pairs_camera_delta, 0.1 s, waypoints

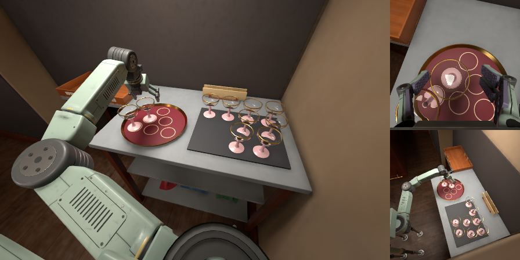R -241 -162 710, -1 30 95, 100 0 1, 102. Camera 508, 0 -72 -69

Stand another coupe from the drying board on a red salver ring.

position x=+22 y=-5 z=-5 rotation rx=-0.1 ry=+0.5 rz=+0.6
